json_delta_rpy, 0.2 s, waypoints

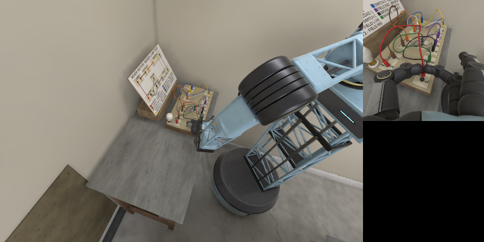R 509 -237 921, -22 -84 -50, -97 26 0, 0, tips 0 -14 158, 30 94 177, 0 9 160, -30 94 177. Base. Camera 820 333 1732, -20 -58 -79, -96 26 6

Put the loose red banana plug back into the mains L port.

{"arm": {"position": {"x": -0.6, "y": -1.3, "z": -18.2}, "rotation": {"roll": 0.3, "pitch": 0.0, "yaw": 0.0}, "thumb": {"thumb_x": 0.0, "thumb_y": 4.4, "thumb_z": -2.4}, "index": {"index_x": 0.0, "index_y": -0.1, "index_z": 0.1}, "middle": {"middle_x": 0.0, "middle_y": -7.0, "middle_z": -3.6}, "ring": {"ring_x": 0.0, "ring_y": -0.1, "ring_z": 0.1}}, "base": {"forward": -0.6, "left": -0.1, "turn_left": 0.0}}
